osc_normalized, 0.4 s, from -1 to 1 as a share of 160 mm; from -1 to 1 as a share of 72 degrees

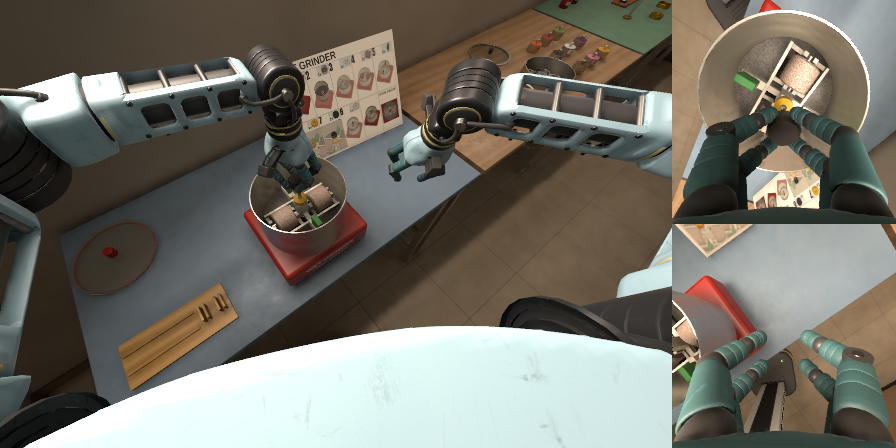R 448 -237 255, 30 0 -95, -16 -99 -5, 34, tips 18 -25 131, 19 25 131, -19 25 131, -19 -25 131. L 476 6 241, 0 0 -100, 53 85 0, 11, tips 19 13 129, 19 -14 130, -19 -13 130, -19 13 130. Base. Camera 119 -14 674, 47 -9 -88, -19 -98 0

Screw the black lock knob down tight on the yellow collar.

[0.000, 0.000, 0.000, 0.000, 0.000, 0.000, 0.38, 0.000, 0.000, 0.000, 0.000, 0.000, 0.000, 0.000, 0.000, 0.000, 0.000, 0.000, 0.000, -0.002, 0.001, -0.059, 0.000, -0.002, 0.017, 1.00, 0.000, 0.000, 0.000, 0.000, 0.000, 0.000, 0.000, 0.000, 0.000, 0.000, 0.000, 0.000, 0.000, 0.000, 0.000]
